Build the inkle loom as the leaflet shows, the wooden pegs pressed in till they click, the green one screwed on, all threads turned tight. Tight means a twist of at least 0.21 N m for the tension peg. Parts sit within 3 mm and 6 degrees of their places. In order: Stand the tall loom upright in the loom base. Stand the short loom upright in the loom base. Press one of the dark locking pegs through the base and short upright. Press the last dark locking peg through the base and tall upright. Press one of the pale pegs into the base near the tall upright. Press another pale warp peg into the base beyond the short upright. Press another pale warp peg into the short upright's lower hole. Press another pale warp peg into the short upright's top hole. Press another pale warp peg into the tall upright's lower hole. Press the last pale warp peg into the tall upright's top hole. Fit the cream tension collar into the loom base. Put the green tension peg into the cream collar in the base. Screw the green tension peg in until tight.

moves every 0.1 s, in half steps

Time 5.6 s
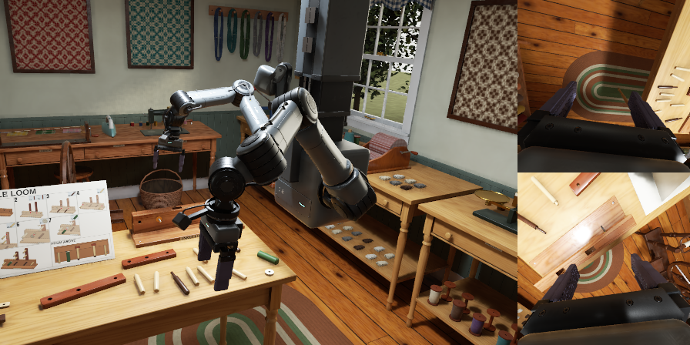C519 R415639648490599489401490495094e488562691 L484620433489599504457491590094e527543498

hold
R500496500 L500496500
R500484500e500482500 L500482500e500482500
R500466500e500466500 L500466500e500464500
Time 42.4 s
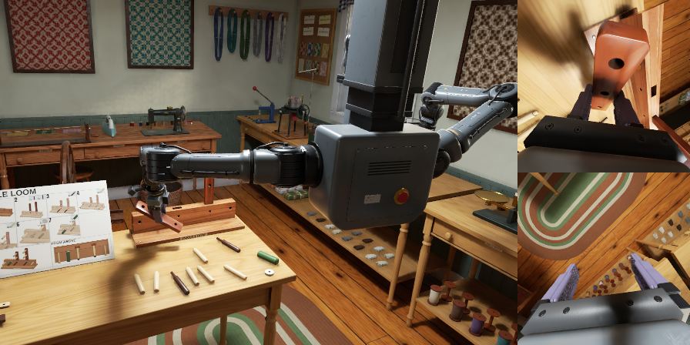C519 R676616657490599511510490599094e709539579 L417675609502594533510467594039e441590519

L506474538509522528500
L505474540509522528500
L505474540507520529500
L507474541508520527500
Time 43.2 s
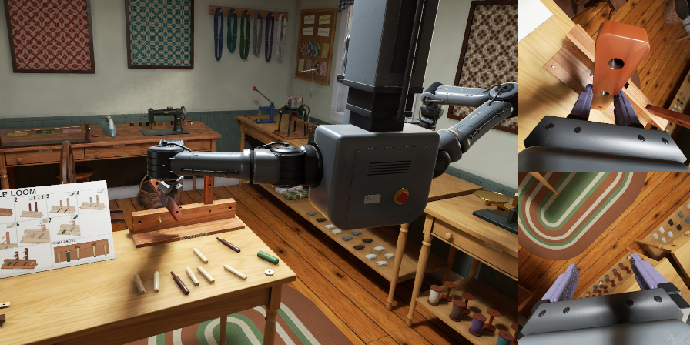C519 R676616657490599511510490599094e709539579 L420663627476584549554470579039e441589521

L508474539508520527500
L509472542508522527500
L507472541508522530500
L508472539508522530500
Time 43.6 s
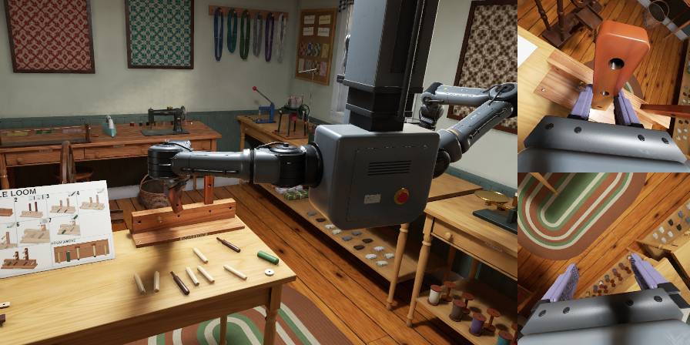C519 R676616657490599511510490599094e709539579 L421657636467575558572479567039e441589522

L508472539508520527500
L509472542508520527500
L509474542508522527500
L509492537509520525500
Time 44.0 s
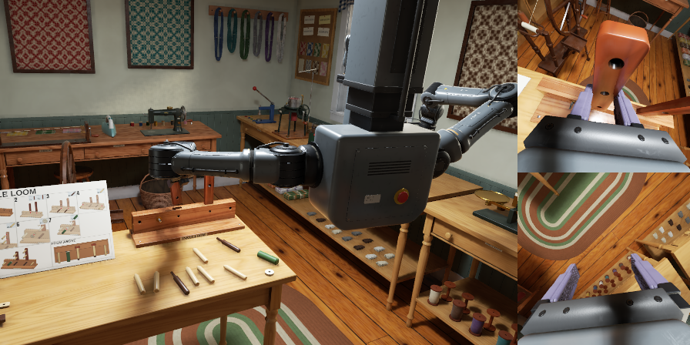C519 R676616657490599511510490599094e709539579 L423651645463564568584493553039e441589524

L508510530508516523500
L506528517504510514500
L501534507
L500526500
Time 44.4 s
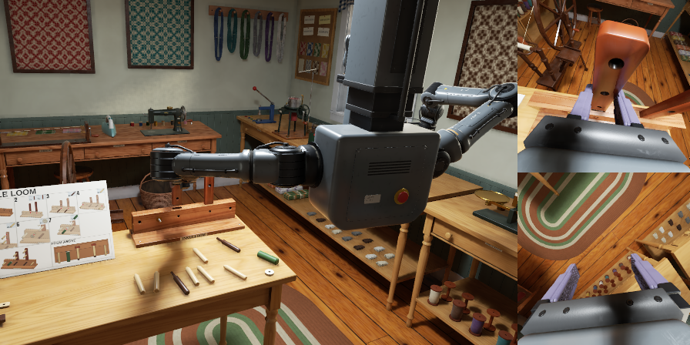C519 R676616657490599511510490599094e709539579 L424656649462557573589501546039e442592526

hold
hold
hold
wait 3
L498504503
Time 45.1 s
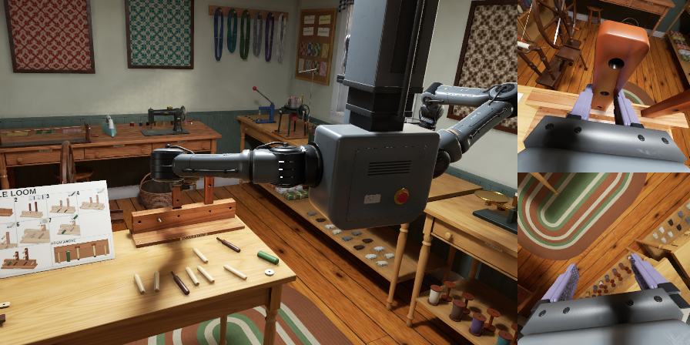C519 R676616657490599511510490599094e709539579 L425657649462557573589500546039e442593526

L498508503501502498500
L499510502
L500510500500500500500
L502508501
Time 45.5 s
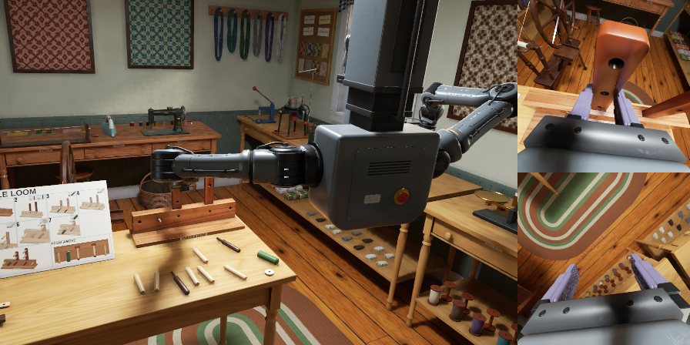C519 R676616657490599511510490599094e709539579 L424659650463557573589500546039e442593527

L500506500
L500504500
hold
hold
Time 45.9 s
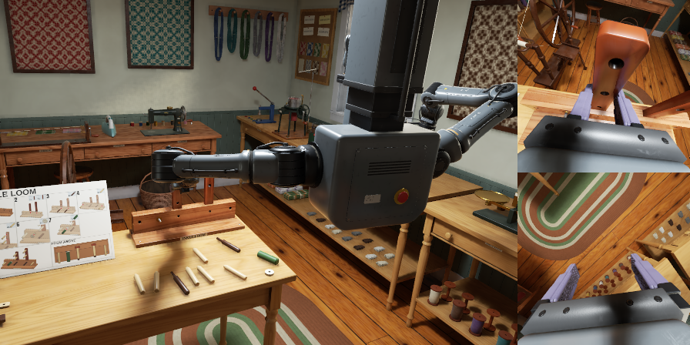C519 R676616657490599511510490599094e709539579 L424660650463557573589500546039e442594527

hold
L500516500e501496507
L500536500e503508511
L500548500e504514514
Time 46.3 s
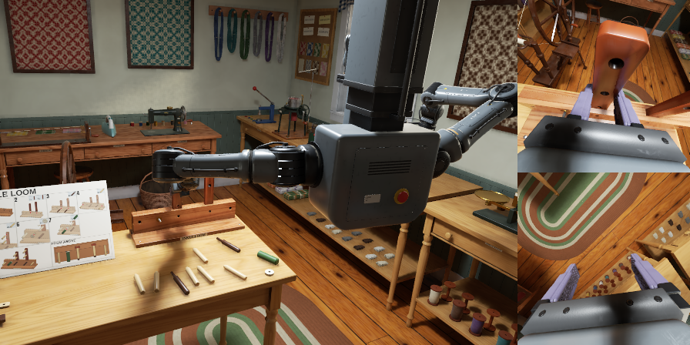C519 R676615657490599511510490599094e709539579 L424666650463557573589500546039e442594528

L500552500e505516516
L500544500e505518512
L500534500
L500518500
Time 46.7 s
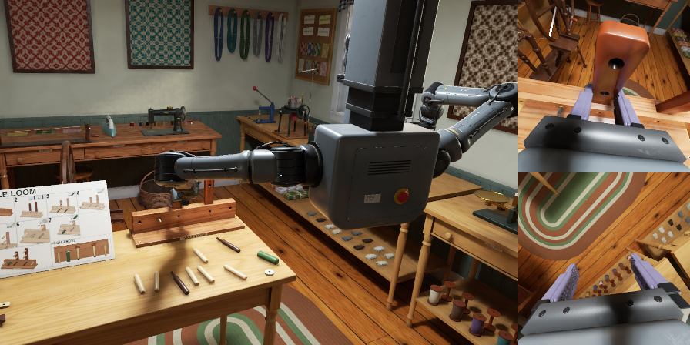C519 R676616657490599511510490599094e709538579 L424675650463557573589500546039e443598531

hold
hold
L500498500500500500519
hold
hold
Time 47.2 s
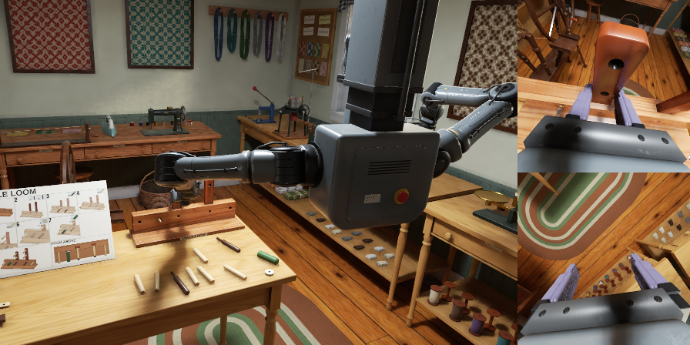C519 R676616657490599511510490599094e709539579 L424674650463557573589500546049e443598531

hold
hold
hold
hold
hold
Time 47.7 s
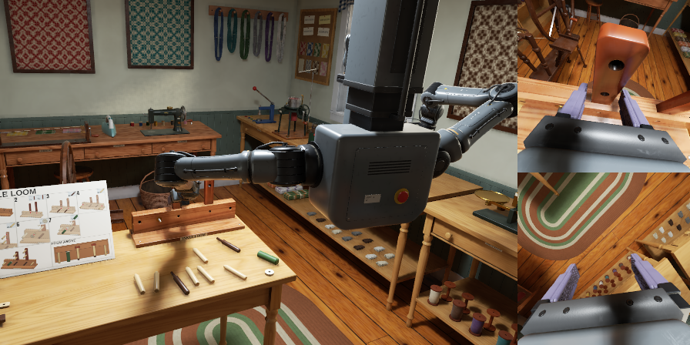C519 R676616657490599511510490599094e709539579 L424674650463557573589500546058e443598531

hold
L506488485
L517476466
L525470439498500499500
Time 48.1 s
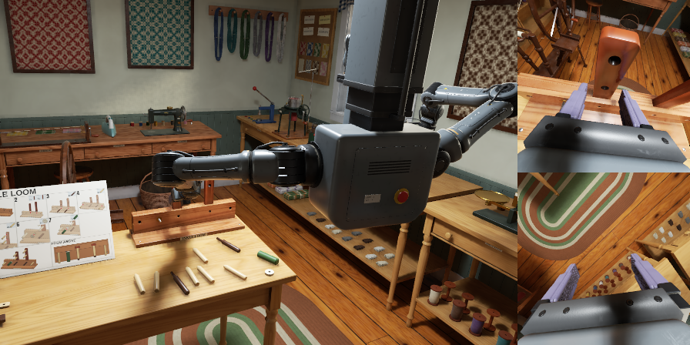C519 R676616657490599511510490599094e709539579 L427671645463557573589500546058e442597527

L530474418497498498476
L529492404495498497500
L526512400491498495500
L524522396491498495500
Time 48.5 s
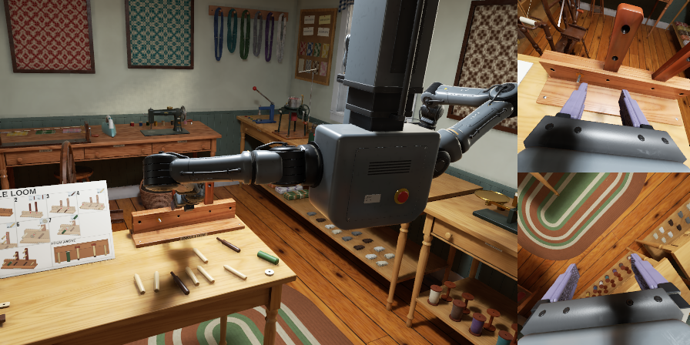C519 R676616657490599511510490599094e709539579 L433670623463562569588500547055e441593510

L522524395491496495500
L522526395490496494500
L521526397491498492500
L521526397492498493500
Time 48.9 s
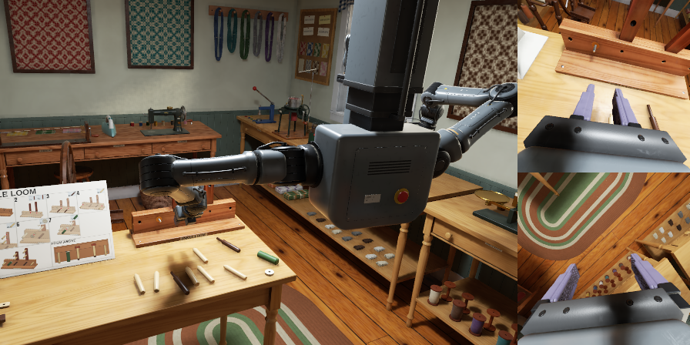C519 R676616657490599511510490599094e709539579 L438676600464568564587499549034e443589493

L522524395491496495500
Re500502500 L524524396491496495500e525480431
L521524397491496495500e528480433
L521524397491498495500e531474437
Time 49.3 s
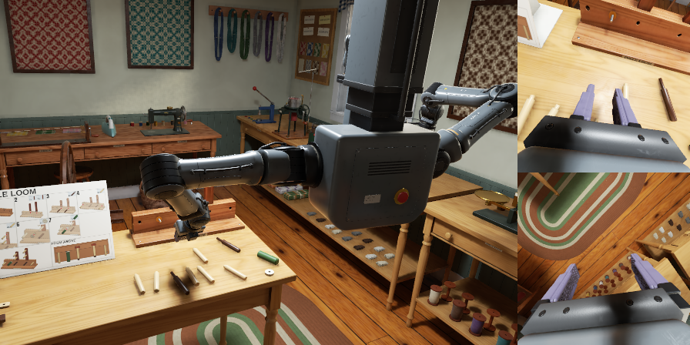C519 R676616657490599511510490599094e709539579 L443681577465573558585500552034e449584478

L521524397490498494500e532470442
L523524398490496494500e533470445
L523524398491496495500
L523524398491496495500
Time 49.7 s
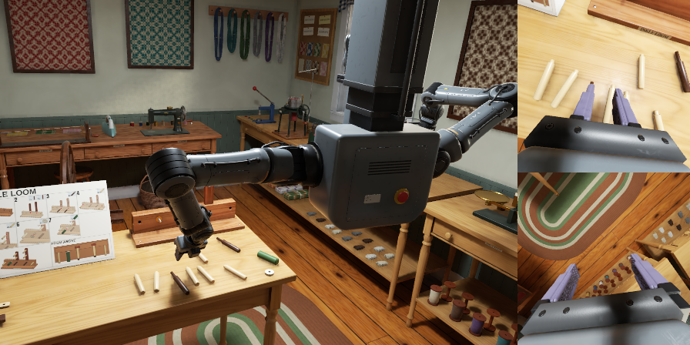C519 R676615657490599511510490599094e709539579 L447686554467579552584500554034e456577466

L520524403491498495500
L515518424493498496500e525476473
L511512449e519488479
L507506476499498497500
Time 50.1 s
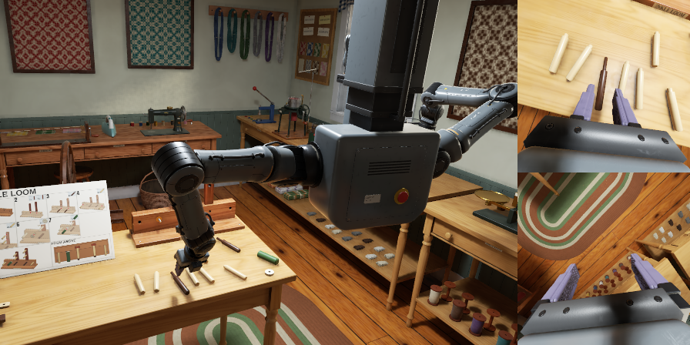C519 R676616657490599511510490599094e709539579 L451690539468582548583500555034e462572460

hold
hold
L500500500
hold
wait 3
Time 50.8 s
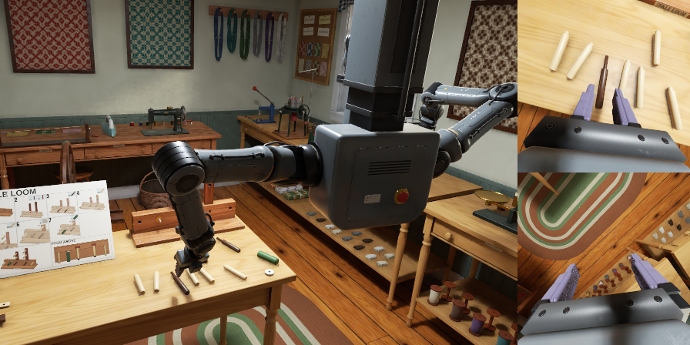C519 R676616657490599511510490599094e709539579 L451690539468582548583500556034e462572460

L495516504
L493534508
L489554515499502502500e455534552
L486564517e445538574
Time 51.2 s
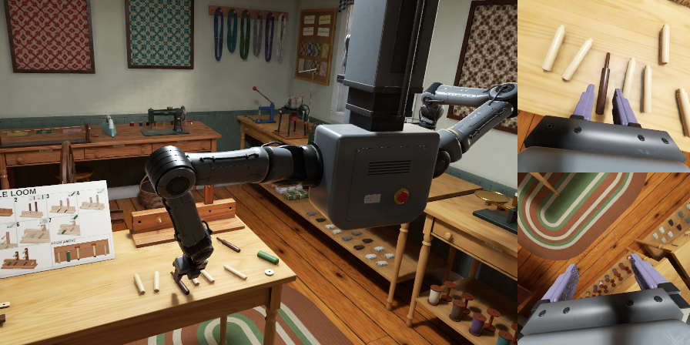C519 R676616657490599511510490599094e709539579 L449699541468582548584500555034e456576466

L487552520500500500500e457532565
L489534515e474522547
L494516506
L499504502
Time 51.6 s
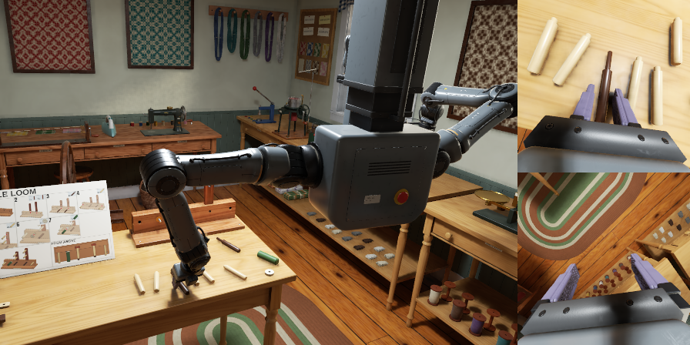C519 R676616657490599511510490599094e709539579 L447705544468582548583500555034e449582477

hold
L500500500500500500466
hold
hold
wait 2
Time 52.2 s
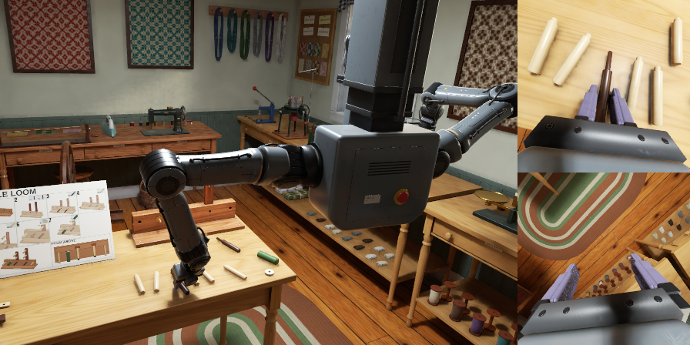C519 R676616657490599511510490599094e709539579 L447705544468582548583500555019e449582477

hold
hold
L500502500
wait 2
L501480503
L499458511
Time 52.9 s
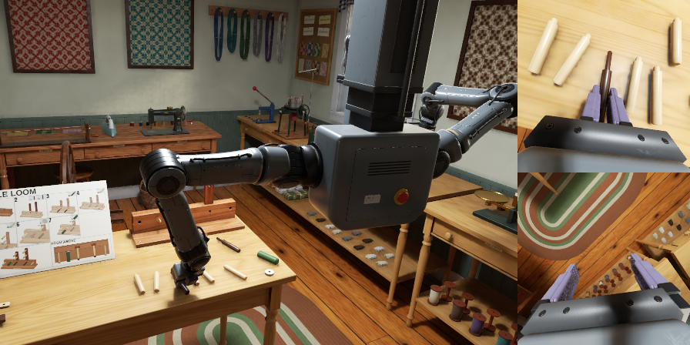C519 R676616657490599511510490599094e709539579 L447703544468582548583500555018e450581476

L494454540500502500500
L493462574500504500500
L492474596500504500500
L489486602500504500500
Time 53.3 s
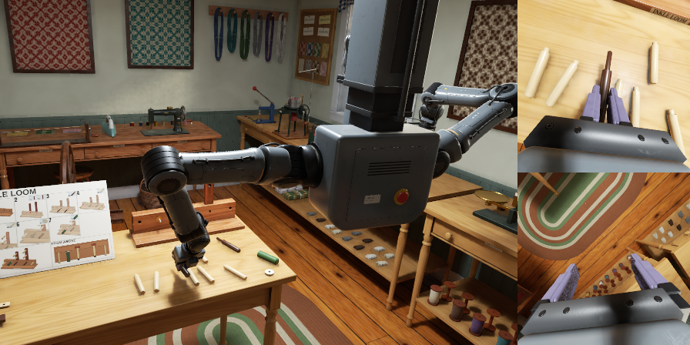C519 R676616657490599511510490599094e709539579 L446695558469582548585500553018e450580476

L488490603500504500500
L491492603500504500500
L489490602500504500500
L489490602500504500500
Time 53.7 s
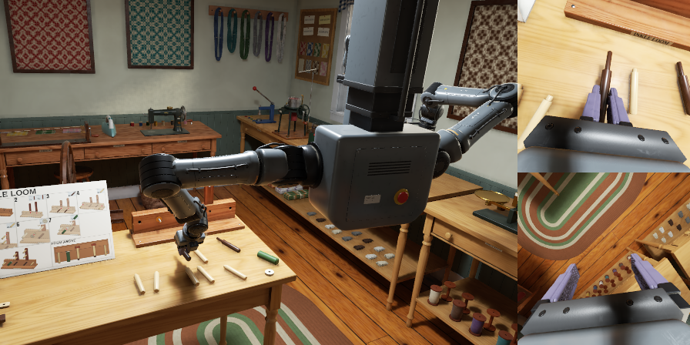C519 R676616657490599511510490599094e709539579 L443693581471582550586500551018e445588488

L491490603500506500500
L491490603
L490492600499504502500e488520583
L490492600499506502500e493516586
